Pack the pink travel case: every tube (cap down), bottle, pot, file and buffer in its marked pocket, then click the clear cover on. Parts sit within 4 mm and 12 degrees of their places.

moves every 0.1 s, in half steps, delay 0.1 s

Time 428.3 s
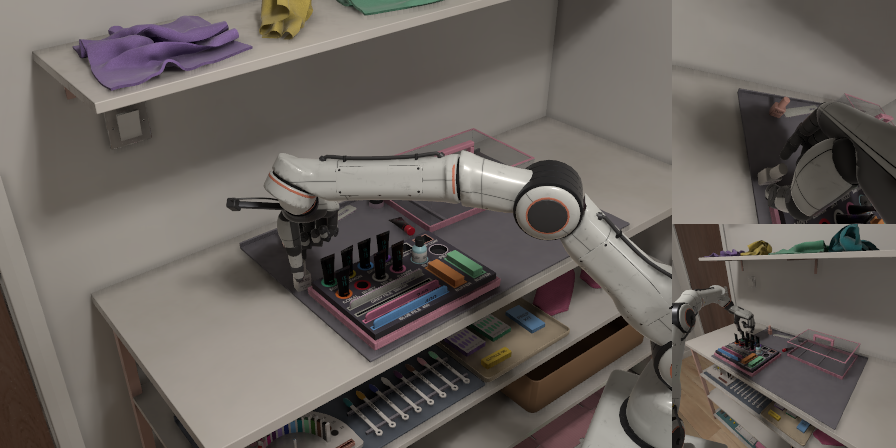C532 R473711562500600500508500600026t521534676i522600678m509562605r486558594l470555584e575645502

Ri500496500
Rt500504500i500495500
Rt500503500i500495500
Rt500503500
Rt500503500i500495500
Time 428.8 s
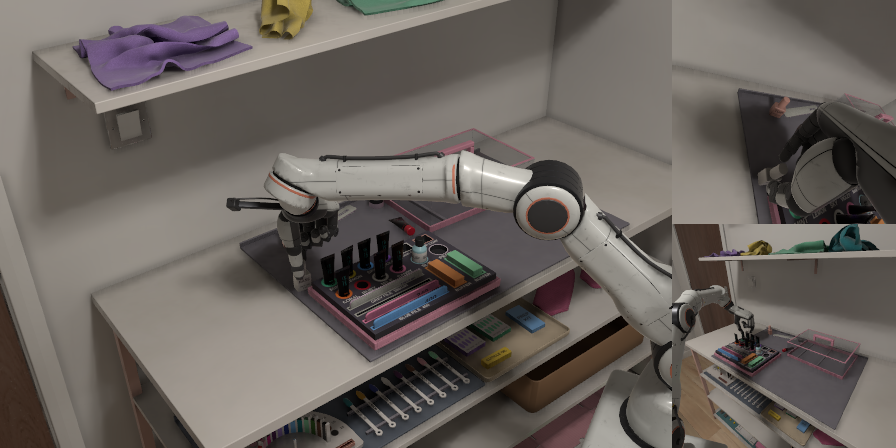C532 R473711562500600500508500600017t521540676i521594678m509562605r486558594l470555584e575645502

Rt500504500i500495500
Rt500504500i501495500
Rt500504500i501495500
Rt500504500i501495500
Rt500504500i500495500
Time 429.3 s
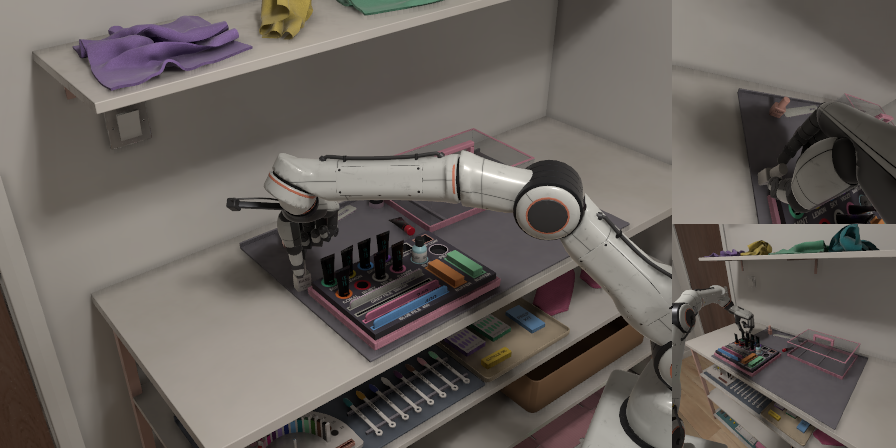C532 R473711562500600500508500600008t522545676i522587678m509562605r486558594l470555584e575645502

Rt500504500i500495500
Rt499500500i500499500
Rt500505498i501494498m500500498r500500498l500500499
Rt501511497i502489496m500499495r500500496l501500496
Rt502515495i502486495r500500496
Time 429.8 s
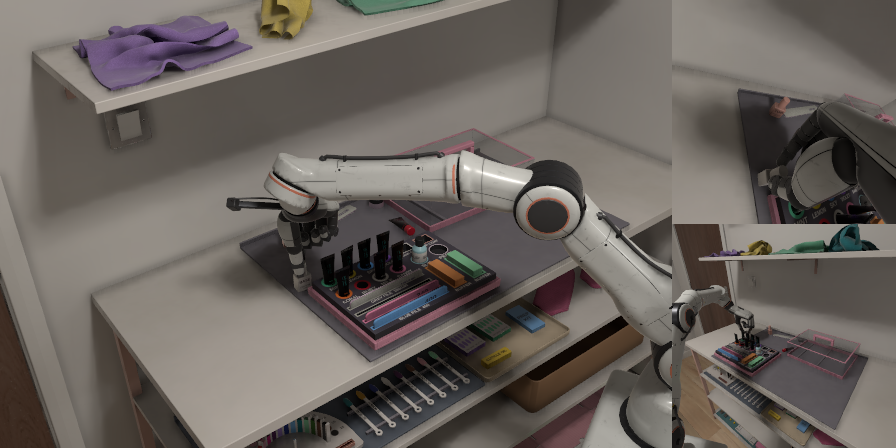C532 R473711562500600500508500600004t521547677i523583678m509562605r486557594l470555584e575645502

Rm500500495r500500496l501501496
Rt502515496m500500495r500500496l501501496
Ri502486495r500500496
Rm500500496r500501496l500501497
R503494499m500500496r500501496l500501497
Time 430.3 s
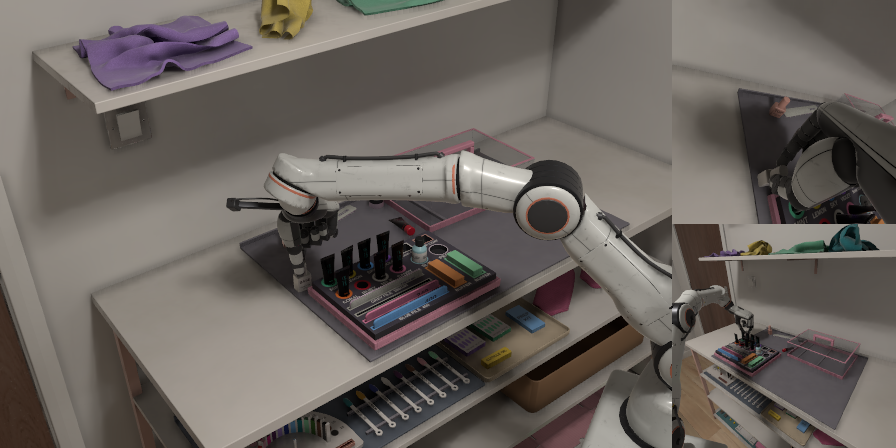C532 R473711562500600500508500600002t521549676i523582678m509561597r486557587l470557578e575645502

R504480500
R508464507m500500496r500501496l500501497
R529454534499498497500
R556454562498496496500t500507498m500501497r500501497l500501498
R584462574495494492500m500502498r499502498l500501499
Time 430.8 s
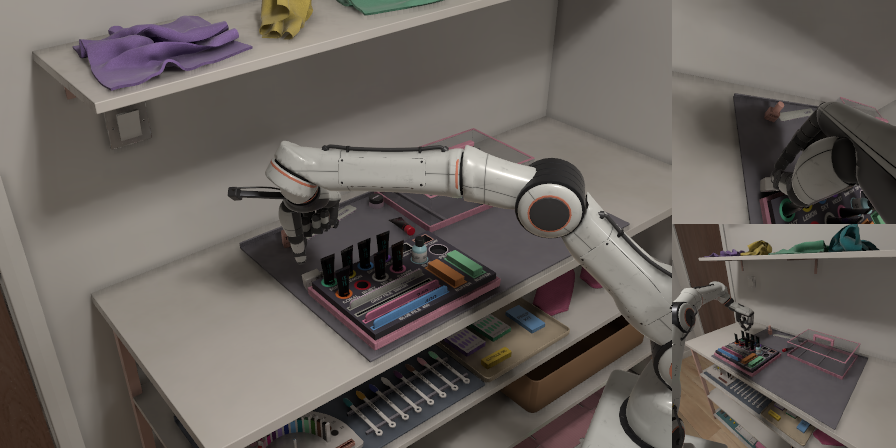C532 R475705565501600500507500600000t523557674i524574675m510562591r486558581l469558573e577644502

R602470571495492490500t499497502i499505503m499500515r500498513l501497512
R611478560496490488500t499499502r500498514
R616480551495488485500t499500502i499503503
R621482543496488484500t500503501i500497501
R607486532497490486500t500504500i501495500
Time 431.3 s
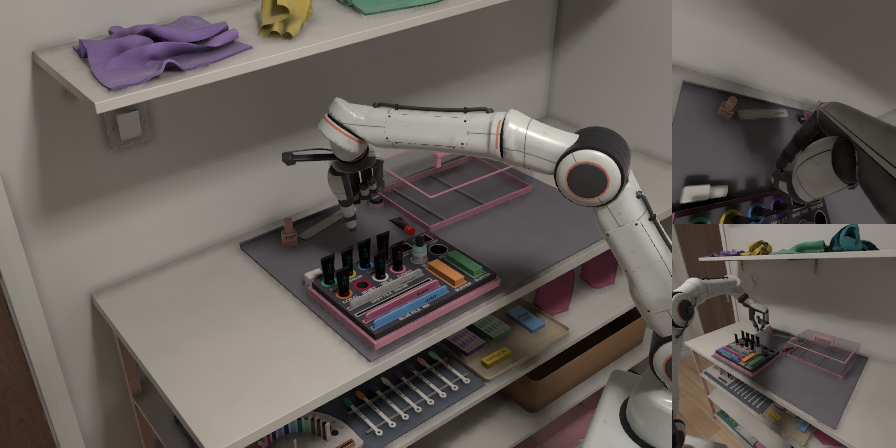C532 R502697582510599496499505600000t521556677i523579678m509562605r486557593l470555584e594633506

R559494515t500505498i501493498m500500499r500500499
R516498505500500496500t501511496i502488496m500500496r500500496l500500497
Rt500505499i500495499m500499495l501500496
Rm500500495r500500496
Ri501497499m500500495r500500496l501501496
